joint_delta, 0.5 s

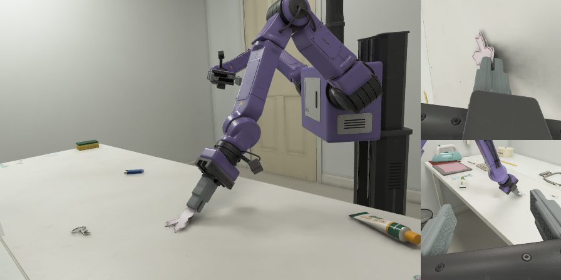R joints 149 47 32 113 56 -66 75, 433 -50 1039, -12 99 -8, 96 14 23, 94. L joints 143 4 -26 116 12 21 -91, 525 509 780, 55 49 -67, -50 -45 -74, 3. Torso joints 569. Camera 452 1173 1055, 4 -98 -20, -100 -3 -7

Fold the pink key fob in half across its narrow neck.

R498500500500500500498500 L491506506504498519495501 T501
